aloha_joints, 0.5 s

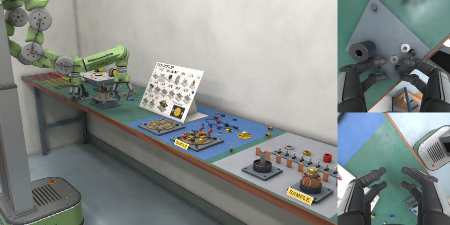R joints 24 -20 70 55 131 133 -34, 444 -359 108, -1 0 -100, -78 62 1, 34, tips 19 -25 147, 18 25 147, -18 25 147, -18 -25 147. L joints -6 -41 79 47 32 -103 75, 402 162 5, 0 0 -100, -80 -60 0, 26, tips 18 21 130, 18 -21 131, -18 -21 131, -18 22 131. Torso joints 749. Base. Camera -586 -2053 641, 60 74 -30, 78 -63 -2
[-0.109, -0.718, 1.384, 0.822, 0.560, -1.796, 1.317, 0.21, 0.018, 0.021, 0.130, 0.018, -0.021, 0.131, -0.018, -0.021, 0.131, -0.018, 0.022, 0.131, 0.416, -0.353, 1.224, 0.961, 2.282, 2.324, -0.601, 0.27, 0.019, -0.025, 0.147, 0.018, 0.025, 0.147, -0.018, 0.025, 0.147, -0.018, -0.025, 0.147, 0.749, 0.000, 0.000, 0.000]

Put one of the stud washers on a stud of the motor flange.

[-0.110, -0.716, 1.377, 0.821, 0.556, -1.786, 1.313, 0.19, 0.018, 0.018, 0.130, 0.018, -0.018, 0.131, -0.018, -0.018, 0.131, -0.018, 0.019, 0.131, 0.415, -0.352, 1.223, 0.960, 2.281, 2.324, -0.601, 0.27, 0.019, -0.025, 0.147, 0.018, 0.025, 0.147, -0.018, 0.025, 0.147, -0.018, -0.025, 0.147, 0.749, 0.000, 0.000, 0.000]
